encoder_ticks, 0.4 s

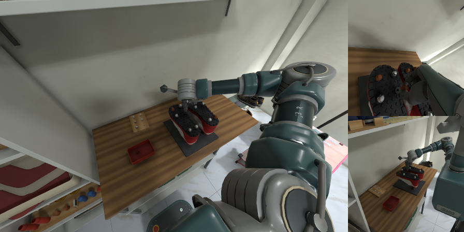R joints 110 71 -121 122 -128 84 -76, 480 -330 221, -1 0 -100, 66 -75 0, 3, tips 14 34 124, 16 60 125, 7 45 63, -10 43 56, -22 42 51. Torso joints 722. Base. Head -30 49. Camera 120 -44 680, 57 -33 -76, -50 -87 0
3294,2857,672,3441,589,3006,1189,3,14,34,124,16,60,125,7,45,63,-10,43,56,-22,42,51,722,0,0,2048,1706,2606

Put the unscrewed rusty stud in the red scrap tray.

3294,2840,679,3445,597,3028,1219,0,18,51,118,18,44,119,7,45,63,-11,43,56,-22,42,51,722,0,0,2048,1706,2606
